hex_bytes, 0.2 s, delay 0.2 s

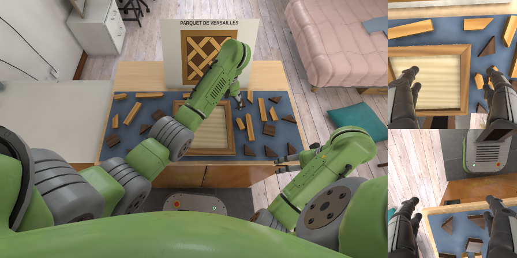R 387 664 154, 0 100 0, -100 0 10, 126, tips 18 -73 147, 18 73 147, -18 73 147, -18 -72 147. L 118 632 424, 0 100 0, 100 0 -6, 126, tips 18 73 147, 18 -73 147, -18 -73 147, -18 73 147. Base. Head 5 64. Camera 737, 0 90 43, 100 0 0

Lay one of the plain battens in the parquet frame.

53A8828197FD7FA7CA3B580083580280079680380079680380086980391B75D8768027F84133C98007CE80280086580280086580280079B802800800800800800
